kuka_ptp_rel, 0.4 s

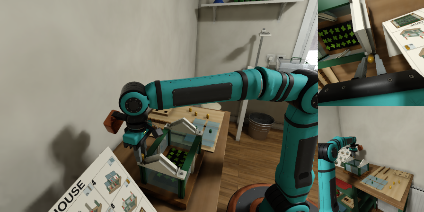R joints -25 6 87 0 87 30, 659 275 169, -1 0 -100, 10 100 0, 24. Camera 423 697 620, 31 -83 -47, -94 -33 -4

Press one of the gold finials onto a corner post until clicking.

PTP_REL {A1 -0.02, A2 -0.04, A3 0.31, A4 0.00, A5 -0.27, A6 0.02}
